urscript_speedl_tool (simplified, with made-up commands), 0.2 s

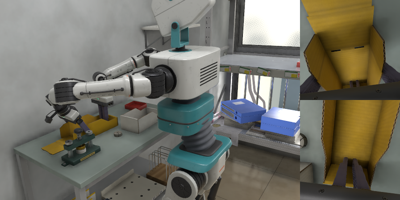R -276 600 1395, 1 100 1, -76 0 65, 14. L -369 599 1284, 32 87 38, -76 0 65, 115. Base. Camera 1476, -1 32 95, 100 4 0

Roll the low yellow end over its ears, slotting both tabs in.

right: speedl(in_tool([-0.057, 0.000, 0.004, 0.00, 0.00, 0.00]), a=5)
right: rq_move(226)
left: speedl(in_tool([0.016, 0.001, -0.007, 0.00, 0.00, 0.00]), a=5)
left: rq_move(37)
set_base([0.000, 0.000, 0.00])
